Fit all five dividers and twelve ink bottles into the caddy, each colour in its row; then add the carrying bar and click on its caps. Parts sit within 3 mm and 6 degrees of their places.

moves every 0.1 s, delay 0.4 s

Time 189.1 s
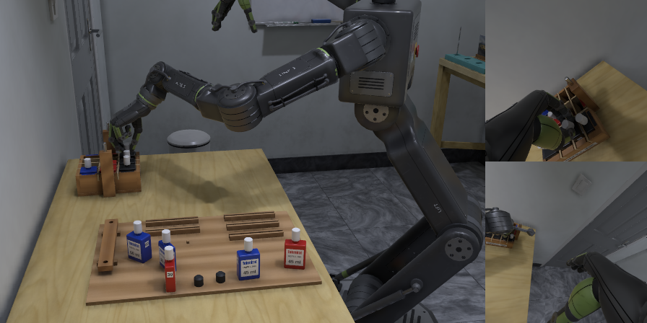C522 R495556646501600500407501536096t515488623i521606624m504606625r487607622l472604602e546520708 L422630601498600498599502516008t515465624i524442626m507442626r490457556l478459551e499585548

hold
hold
Lt501493498i499503499m499504498
Lt500499500i500501500m500501500
Lt500502500i500498500m500498500
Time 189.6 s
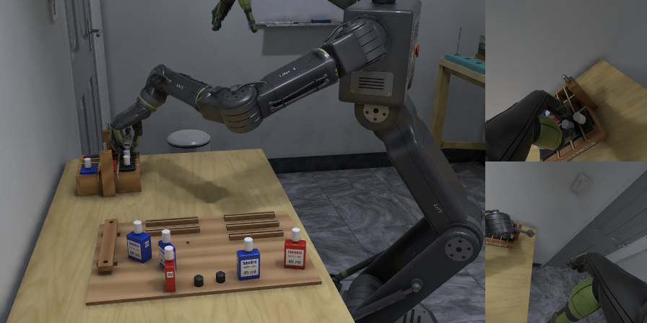C522 R495556646501600500407501536096t515488623i521606624m504606625r487607622l472604602e546520708 L422632601498600498599502516007t515464624i524442626m507442626r490457556l478459551e500586548

Lt500504500i500496500m501496500
Lt500506500i500494500m500494500r500501501l500501501
Li499494500m500494500r500501502l501502503
Lt500503500i500497500m499497500r500502506l501502506
Lr500501504l500500504
L501492500i500501500m500501500r500501507l500500503
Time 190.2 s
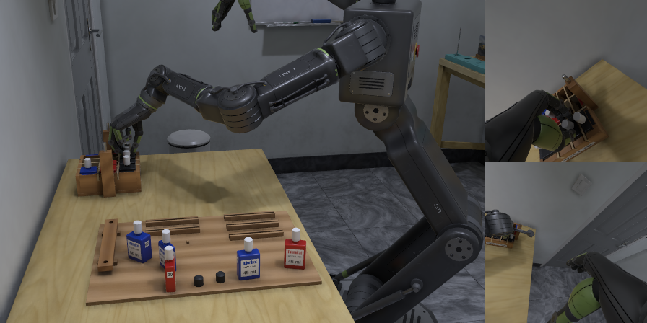C522 R495556646501600500407501536096t515488623i521606624m504606625r487607622l472604602e546520708 L422632601498600498599502516015t515468624i524438626m507438626r490457556l478459551e500586548

L501477500r500501505l500500502
L502463497500502500500r500502503e495483494
L505455488500505500500r500500502l500500502
L507459477500509500500t500502500i500498500m500498500r500500501
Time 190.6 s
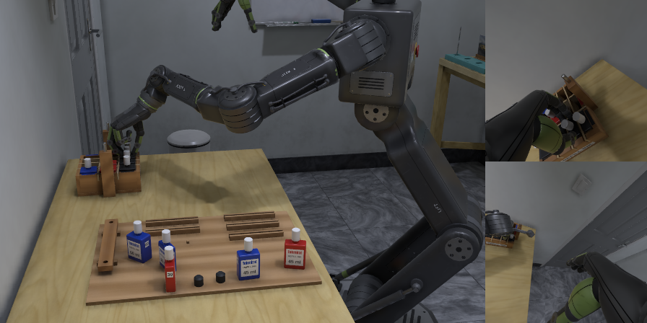C522 R495556646501600500407501536096t515488623i521606624m504606625r487607622l472604602e546520708 L423632601498600498599502516021t515471624i524435626m506435626r490459561l478460556e500586548

L509475465500512500500
L511490456501514499500t500501500l501500501
L513498450501513499500
L513500448500511500500
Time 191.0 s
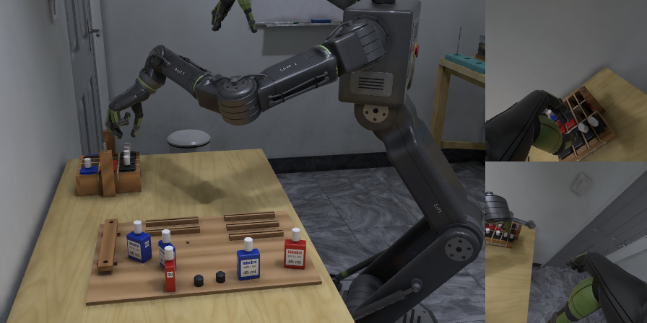C522 R495556646501600500407501536096t515488623i521606624m504606625r487607622l472604602e546520708 L423616598498600498599503511021t515471624i524436626m507435626r490460565l478461558e499580544

L513500447500511500500
L514499447500511500500
L514499447500511500500
L513500446500511499500
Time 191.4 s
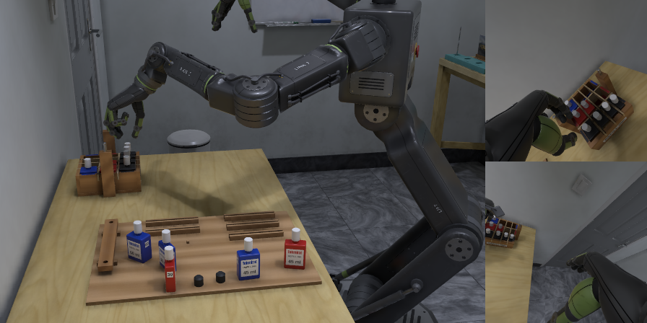C522 R495556646501600500407501536096t515488623i521606624m504606625r487607622l472604602e546520708 L428613577498600499600502492024t515473624i524434626m507434626r490460566l479461559e508576526

L513501446500512499500
L514500446501512500500
L514499447501511500500
L513499447500511500500
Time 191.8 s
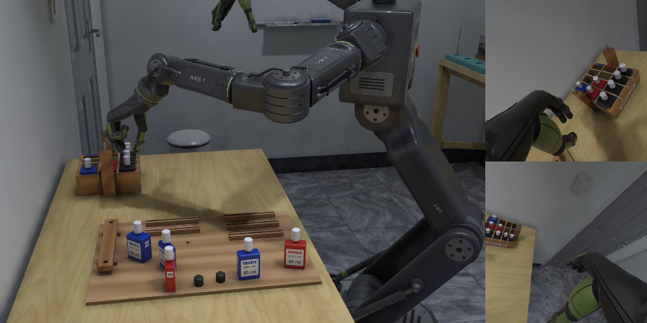C522 R495556646501600500407501536096t515488623i521606624m504606625r487607622l472604602e546520708 L434613551499600499596501473024t515473624i524434626m507434626r490460566l479461559e525566507

L513500447500511500500
L514500447500511499500
L514500447499512499500
L513503449499512500500
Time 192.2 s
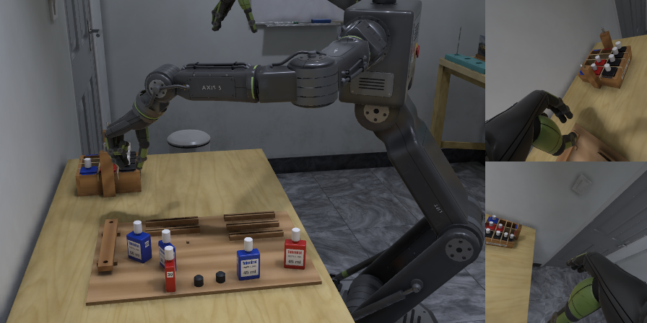C522 R495556646501600500407501536096t515488623i521606624m504606625r487607622l472604602e546520708 L439614530499600501591501459024t515473624i524434626m507434626r490460566l479461559e533559502

L512509455500512500500
L510516465500511499500
L506523482500508500500
L503523495499504500500
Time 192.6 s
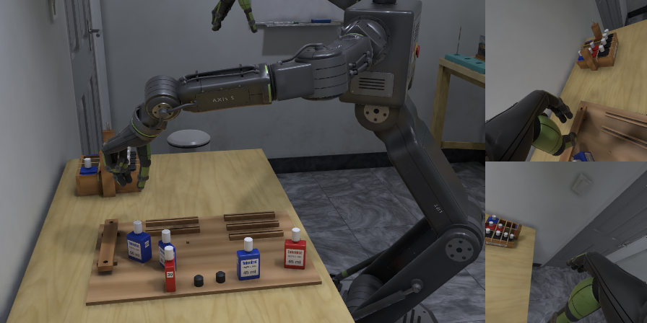C522 R495556646501600500407501536096t515488623i521606624m504606625r487607622l472604602e546520709 L444614506500600500583500444024t515473624i524434626m507434626r490460566l479461559e537555500

L502513500
hold
hold
hold
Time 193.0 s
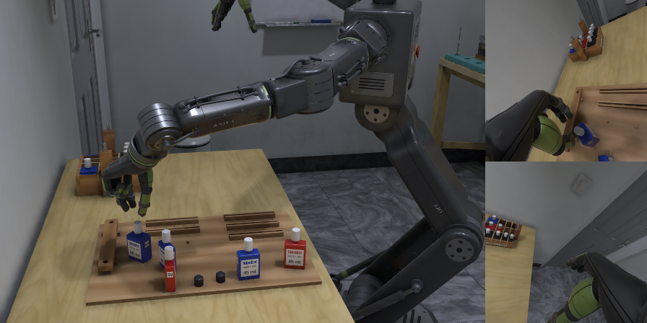C522 R495556646501600500407501536096t515488623i521606624m504606625r487607622l472604602e546520709 L447623493500600501574501433024t515473624i524434626m507434626r490460566l479461559e531562503

L504506501500500499500
L505513501499500499500
L503515501
L502512500
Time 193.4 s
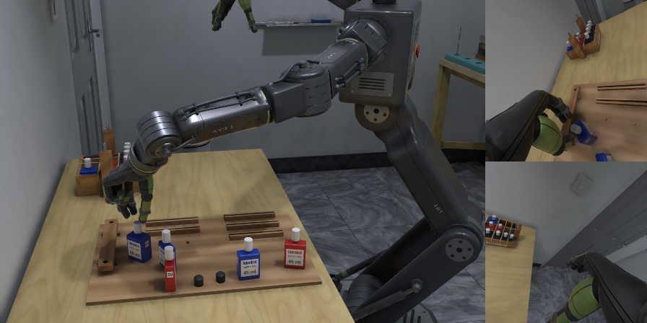C522 R495556646501600500407501536096t515488623i521606624m504606625r487607622l472604602e546520709 L447625493501600501574500433024t515473624i524434626m507434626r490460566l479461559e530564504

L502507501500500500500
hold
hold
hold
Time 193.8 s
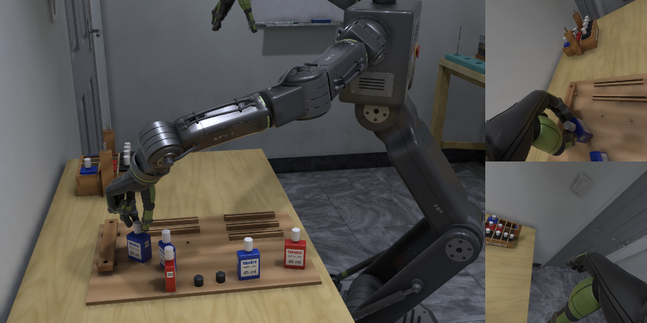C522 R495556646501600500407501536096t515488623i521606624m504606625r487607622l472604602e546520709 L448631493502600500574499433024t515473624i524434626m507434626r490460566l479461559e529566504

hold
Lt500498500i500502500m500502500
Lt500494499i500504499m500504499r500500499l500500499
L502498500t500495500i500506500m500505500r499500500l500501500
Lt500496500i500506500m500506500r499500500
Lt500497500m500505500r500500501l500500501
Lt500496500i500506500m500506500
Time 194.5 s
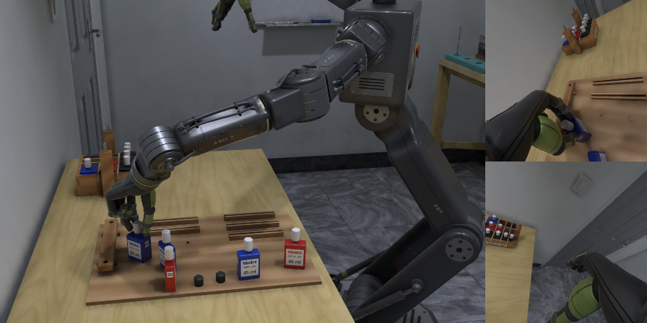C522 R495556646501600500407501536096t515488623i521606624m504606625r487607622l472604602e546520709 L448632493502600500574498433022t515472624i524435626m507434626r490460566l479461559e529566505

Li500506500m500506500
Lt500501500i500505500m500500499
Lt500495498i499502498m499502498r500500499
Lt501490497i499502498m499503498r500500497l501500498
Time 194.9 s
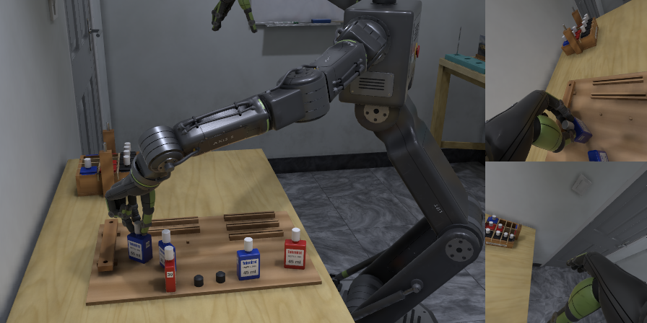C522 R495556646501600500407501536096t515488623i521606624m504606625r487607622l472604602e546520709 L448632493502600500574498433011t515467624i524441626m507440626r490460566l478461560e529566505

L501497501
L502484501i499503499r500500497l501500497
L501469504500499500500t500493498i499504499m500504498r500500497l501500497
L497459512500496500500r500500497
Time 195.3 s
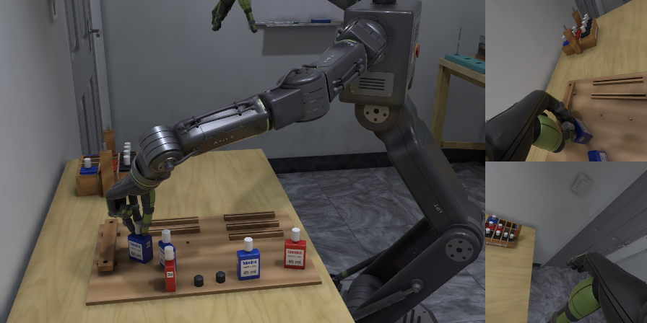C522 R495556646501600500407501536096t515488623i521606624m504606625r487607622l472604602e546520709 L448632493502600500574498433009t515467624i524443625m506442625r490460566l479461559e529567505

L492460522500494500500r500500497l500500498
L486468533501492501500t500492497i499505498m500505498r500500497l500500498
L481478542501491501500t500490497l500500498
L479483546500492501500t500489497i499506498r500499497l500499498
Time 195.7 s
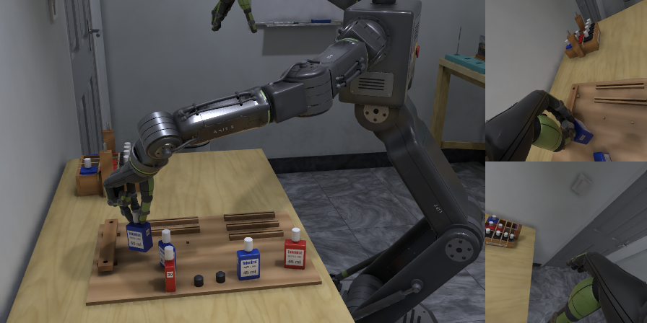C522 R495556646501600500407501536096t515488623i521606624m504606625r487607622l472604602e546520709 L448624494502600500575498434008t516465624i524443626m506442625r490460562l479461556e531563503

L478484546500492501500i499505498m500505498l500499498e487506507
L479484546501492501500e482507510
L480483546501493501500r500499499l500499498e479509513
L480484547500492500500e478509516
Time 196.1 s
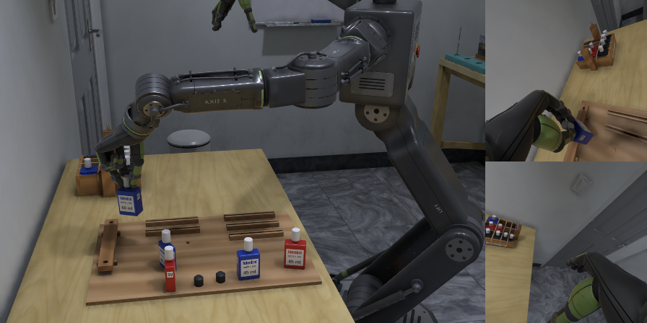C522 R495556646501600500407501536096t515488623i521606624m504606625r487607622l472604602e546520709 L440612509502600500582499443008t515466624i524443625m506442625r490460559l479461554e533559502

L479484546500492501500
L478484546500492501500r499499499l500499500
L479484546500492500500
L479484546500493500500
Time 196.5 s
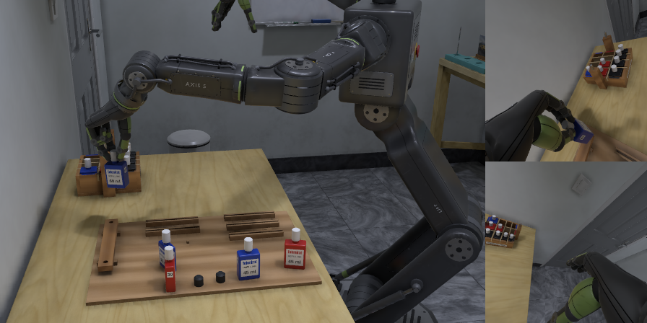C522 R495556646501600500407501536096t515488623i521606624m504606625r487607622l472604602e546520709 L430606529501600501588500453007t515465624i524444625m506442625r490459557l478459551e526562506

L479484546500493501500
L479483547500492501500
L480484546500492501500
L479484546500492501500
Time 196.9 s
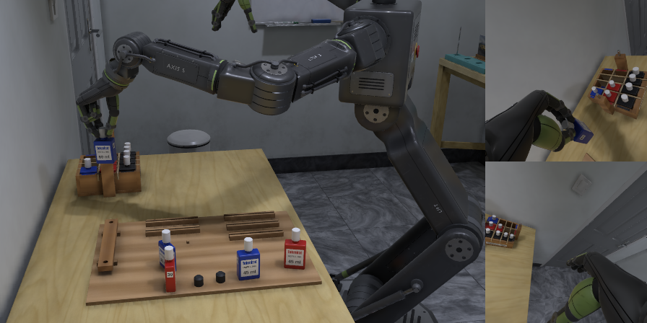C522 R495556646501600500407501536096t515488623i521606624m504606625r487607622l472604602e546520708 L420599549500600501593500464007t515465624i524444625m506442625r490458556l478458551e514565516

L479486545500492501500
L481497543500491501500
L483511540499489501500
L488528527499490501500
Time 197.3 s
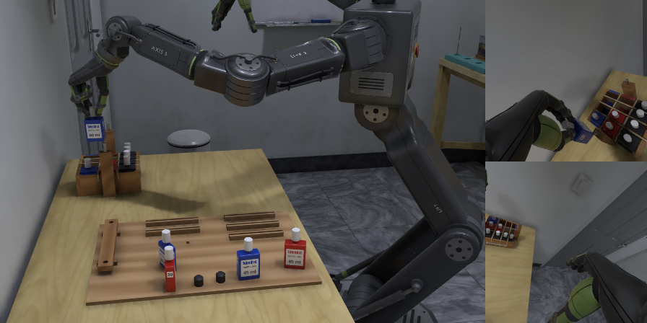C522 R495556646501600500407501536096t515488623i521606624m504606625r487607622l472604602e546520708 L410593569499600501597501475007t515465624i524444625m506442625r490458556l478458551e502565531

L495540513500492501500e498514513
L500541503500495501500
L501534500
L502528500
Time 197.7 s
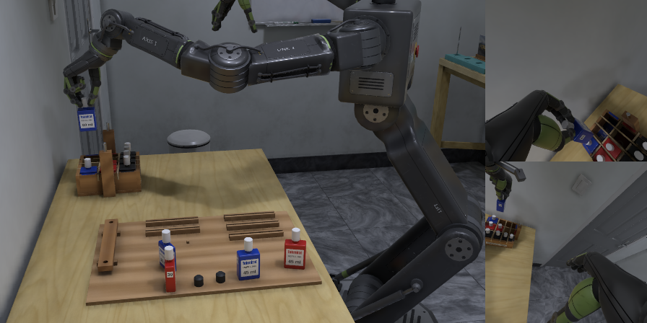C522 R495556646501600500407501536096t515488623i521606624m504606625r487607622l472604602e546520708 L400597588499600500600501491007t516465624i524444625m506442625r490458556l478458551e493564552

L502522501
L502512501
L502503501500499500500
hold
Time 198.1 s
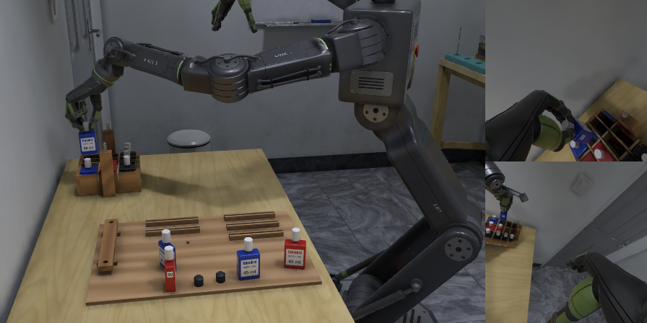C522 R495556646501600500407501536096t515488623i521606624m504606625r487607622l472604602e546520708 L400612589498600500600502496007t515465624i524444625m506442625r490458556l478458551e493569553

hold
L502498500500501500500
L501499500498505501500
L501500501497508501500
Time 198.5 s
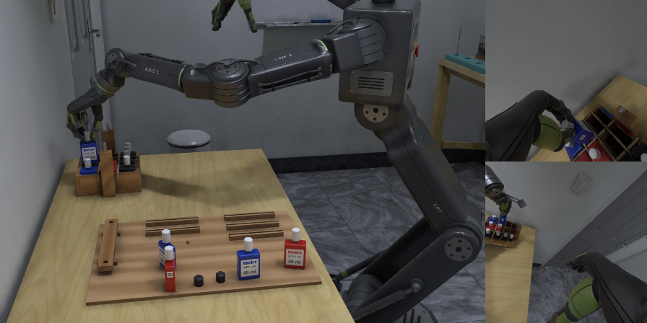C522 R495556646501600500407501536096t515488623i521606624m504606625r487607622l472604602e546520708 L400617589498600500600502496007t515465624i524444625m506442625r490458556l478458551e494572553

L501502501498506501500
L502503501
L502504500
L502504500
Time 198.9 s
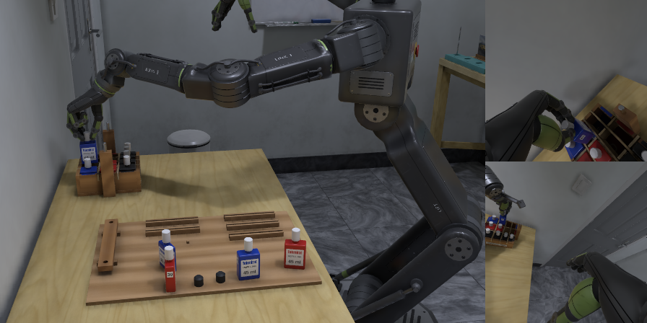C522 R495556646501600500407501536096t515488623i521606624m504606625r487607622l472604602e546520708 L400617589497600498600502491007t515465624i524444625m506442625r490458556l478458551e494572553

L502504501
L502503501
L501503501
L501504501
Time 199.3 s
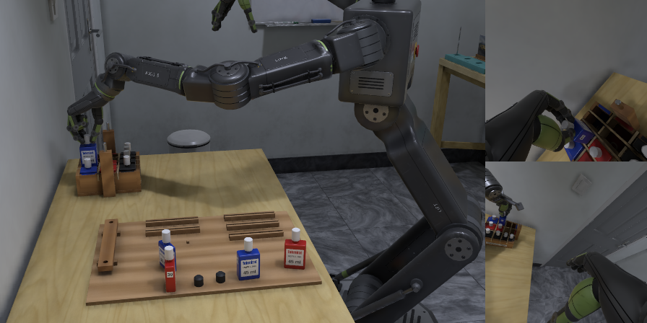C522 R495556646501600500407501536096t515488623i521606624m504606625r487607622l472604602e546520708 L400619589497600497599503488007t515465624i524444625m506442625r490458556l478458551e494573553

L502504501
L502504500
L502504500
L502504500
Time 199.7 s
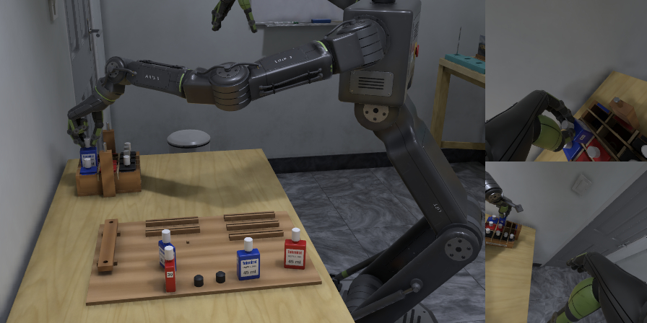C522 R495556646501600500407501536096t515488623i521606624m504606625r487607622l472604602e546520708 L400622589497600497599503488007t515465624i524444625m506442625r490458556l478458551e494574553

L502503500
L501503501t499490496m500506497r500499499
L501504501
L502504500
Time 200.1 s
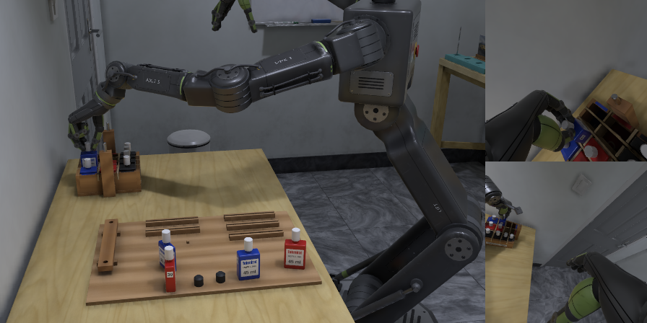C522 R495556646501600500407501536096t515488623i521606624m504606625r487607622l472604602e546520708 L400624589497600497599503488007t515465624i524444625m506442625r490458556l478458551e495575553

L502503500
L502503500
L502504501
L502504501
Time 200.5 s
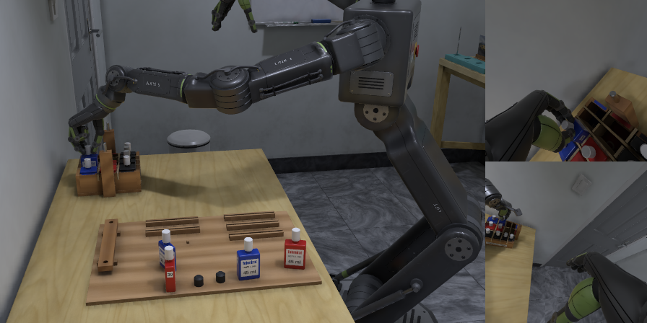C522 R495556646501600500407501536096t515488623i521606624m504606625r487607622l472604602e546520708 L400627589497600497599503488007t515465624i524444625m506442625r490457556l478458551e495577554

L502504501
L501504500
L501503500
L502502501
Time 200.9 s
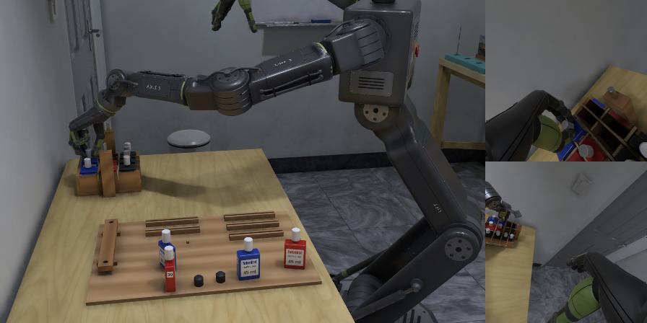C522 R495556646501600500407501536096t515488623i521606624m504606625r487607622l472604602e546520708 L400629589497600497599503488007t515465624i524444625m506442625r490457556l478458551e495577554

hold
hold
hold
Lt500494499i499502500m500503499
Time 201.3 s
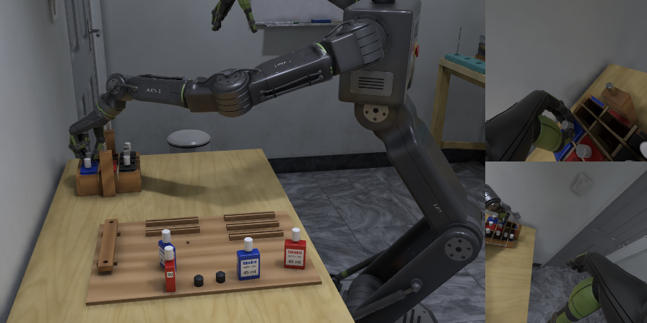C522 R495556646501600500407501536096t515488623i521606624m504606625r487607622l472604602e546520708 L399632589497600497599503488007t515465624i524444625m506442625r490457556l478458551e495578555

Lt500499500i500501500m500501500
Lt500502500i500498500m500498500
Lt500504500i500496500m500496500
Lm500496500
Li500497500m500497500
Li500496500m500497500r500501504l501502502
Ll500501503
L502492500r500502507l501502506
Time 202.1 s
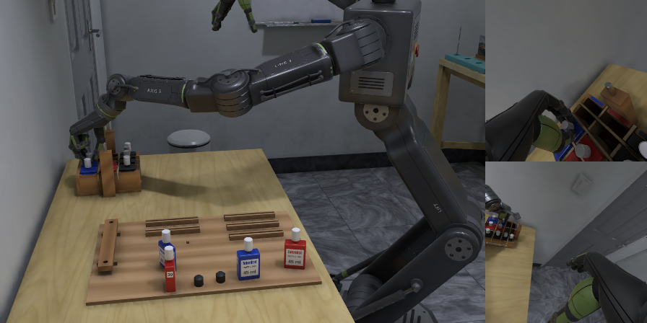C522 R495556646501600500407501536096t515488623i521606624m504606625r487607622l472604602e546520708 L400632589497600497599503488013t515468624i524441625m506439625r490457556l478458551e495579555

L502477500l500501504
L503462500500501500500t500501500r500500503e497483493
L506452497500503500500r500500502l500500502
L513453490500505499500t500503500i500497500m500498500r500500502
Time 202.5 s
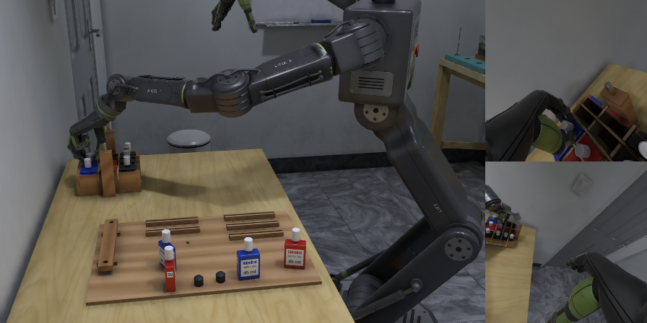C522 R495556646501600500407501536096t515488623i521606624m504606625r487607622l472604602e546520708 L400632589497600497599503488018t515470624i524437625m506436625r490458559l478459553e495579555

L525463481500507499500
L535478472500508499500r500500502l501500501
L541492467500507499500
L543499466501507499500
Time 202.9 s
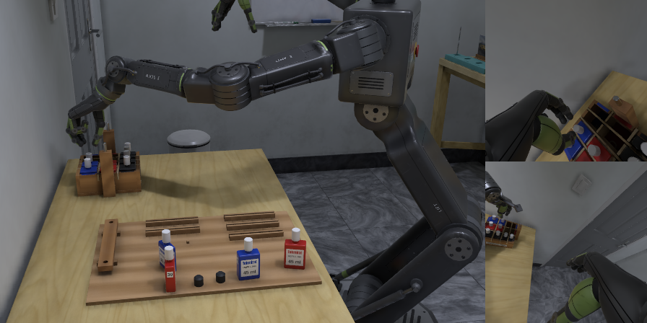C522 R495556646501600500407501536096t515488623i521606624m504606625r487607622l472604602e546520708 L400618588497600497599503486019t515470624i524436625m506436625r490459563l478460557e495573551

L543502466501507499500r500501500l500501501e534493452
L542502467501506499500
L543502467500506499500
L543502467500506499500
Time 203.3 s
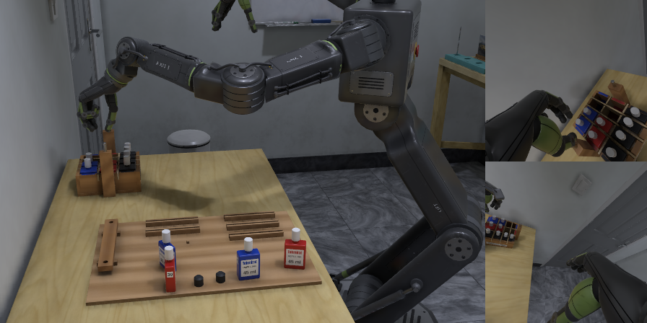C522 R495556646501600500407501536096t515488623i521606624m504606625r487607622l472604602e546520708 L416608575497600498597502474024t515473624i524433625m506434625r490459566l479460559e506571526

L543502466501506499500
L543502466501507499500
L543502466500507499500
L542502466500506499500
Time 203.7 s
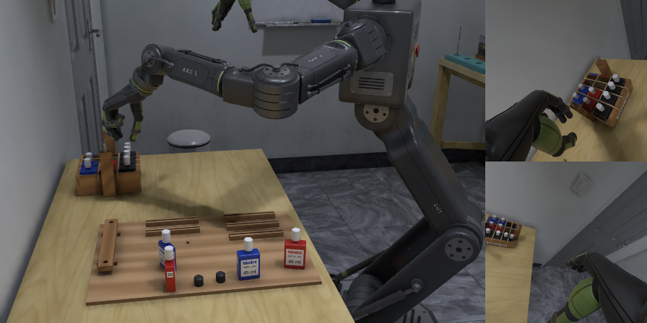C522 R495556646501600500407501536096t515488623i521606624m504606625r487607622l472604602e546520708 L434609560497600498594502465024t515473624i524433625m506434625r490460566l478461560e524564508

L542502465500506499500e543468488
L542502466500506499500
L542502466501506499500
L542502466501506499500
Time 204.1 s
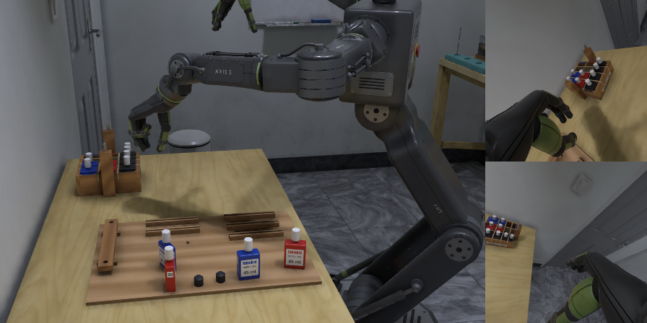C522 R495556646501600500407501536096t515488623i521606624m504606625r487607622l472604602e546520709 L453610545498600499590501456024t515473624i524433625m506434625r490460566l478461560e543549498

L542502466500506499500
L542502466500506499500
L543502466500506499500
L543502466500507499500
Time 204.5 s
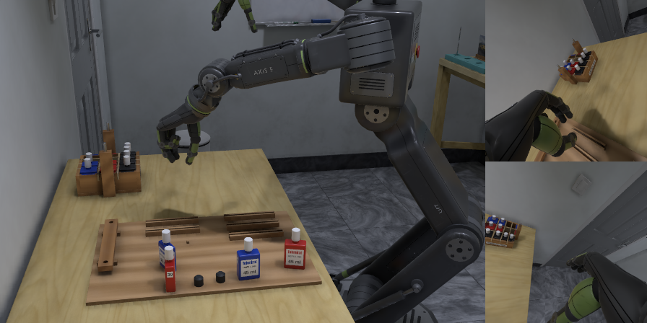C522 R495556646501600500407501536096t515488623i521606624m504606625r487607622l472604602e546520708 L469611532499600500586501449024t515473624i524433625m506434625r490460566l478461560e557540496

L542502466500507499500
L542502467500506499500
L542502466499506499500
L542502466499507499500
